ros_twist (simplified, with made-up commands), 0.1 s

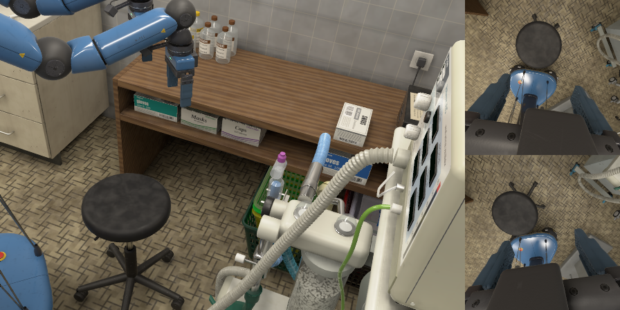R 682 -216 1144, 0 0 -100, 0 -100 0, 94. L 638 -20 1182, 0 0 -100, 0 -100 0, 94. Camera 294 -1255 1849, 38 67 -64, 90 -42 9

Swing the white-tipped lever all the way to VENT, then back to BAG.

right_twist: {linear: {x: 0.004, y: 0.001, z: -0.004}, angular: {x: 0.00, y: 0.00, z: 0.00}}
right_gripper: {position: 0.094}
left_twist: {linear: {x: 0.004, y: -0.002, z: -0.004}, angular: {x: 0.00, y: 0.00, z: 0.00}}
left_gripper: {position: 0.094}
